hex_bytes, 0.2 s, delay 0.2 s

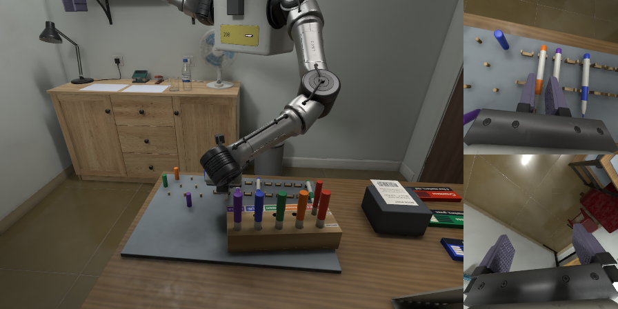R -532 -26 1027, 0 100 0, 71 0 -71, 94. L -17 432 653, 7 71 70, 100 0 -10, 18. Camera 1279, 0 47 88, 100 0 0

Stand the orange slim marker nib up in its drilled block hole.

8008018008008008000007B180485780181E7FDCDD
